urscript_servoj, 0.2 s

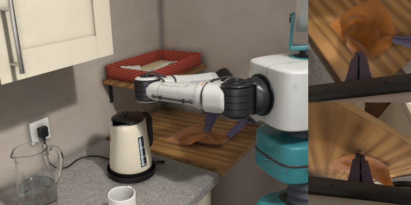R joints 24 19 -31 106 42 -76 -16, 508 -26 18, 37 54 -75, -82 57 0, 2. L joints 86 36 -92 124 -121 89 94, 449 117 95, 42 3 -91, 8 -100 0, 2. Torso joints 407. Base. Camera -735 741 672, 90 -30 -33, -33 -94 -4
servoj([0.4264, 0.3250, -0.5441, 1.8526, 0.7411, -1.3322, -0.2724]) # right
rq_move(252) # right
servoj([1.4956, 0.6290, -1.6094, 2.1691, -2.1056, 1.5616, 1.6330]) # left
rq_move(251) # left
set_torso([0.407])
set_base([0.000, 0.000, 0.0000])

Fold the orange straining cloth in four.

servoj([0.4376, 0.3257, -0.5362, 1.8851, 0.7362, -1.3574, -0.2411]) # right
rq_move(246) # right
servoj([1.5079, 0.6382, -1.5966, 2.1916, -2.0867, 1.5775, 1.6393]) # left
rq_move(246) # left
set_base([0.000, 0.000, 0.0003])
